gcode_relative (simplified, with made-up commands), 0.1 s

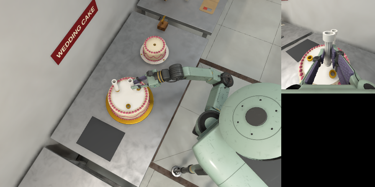R 655 128 1017, 50 77 -40, 84 -54 0, 19. Base. Camera 235 362 2097, 31 -20 -93, -63 -78 -4

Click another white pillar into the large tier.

G91 G1 X0.2 Y-8.6 Z-2.0 A1.2 B-1.6 C0.1 S0.5
